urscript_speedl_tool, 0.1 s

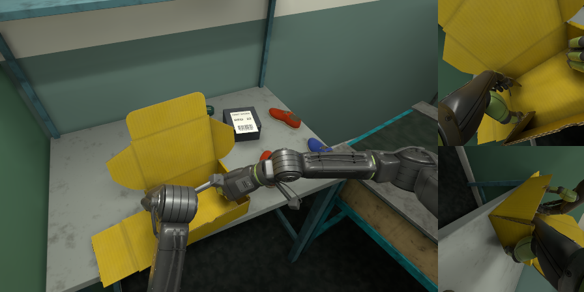R 32 632 458, -27 72 64, -83 17 -54, 3, tips 14 35 124, 20 54 125, 2 52 124, -12 49 121, -28 51 109. L -122 597 344, 0 100 -2, 58 -1 -82, 67, tips 16 -6 124, 21 -87 125, 4 -88 125, -12 -87 122, -28 -90 109. Base. Camera 657, 0 71 71, 100 -1 0

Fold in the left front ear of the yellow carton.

speedl(in_tool([0.000, 0.000, 0.000, 0.00, 0.00, 0.00]), a=5) # right
rq_move(255) # right
set_thumb([0.000, 0.000, 0.000]) # right
set_index([0.000, 0.000, 0.000]) # right
set_middle([0.000, 0.000, 0.000]) # right
set_ring([0.000, 0.000, 0.000]) # right
set_little([0.000, 0.000, 0.000]) # right
speedl(in_tool([0.000, 0.002, -0.005, 0.00, 0.00, 0.00]), a=5) # left
rq_move(79) # left
set_thumb([-0.012, -0.009, 0.000]) # left
set_index([0.000, 0.000, 0.000]) # left
set_middle([0.000, 0.000, 0.000]) # left
set_ring([0.000, 0.000, 0.000]) # left
set_little([0.000, 0.000, 0.000]) # left
set_base([0.000, 0.000, 0.00])
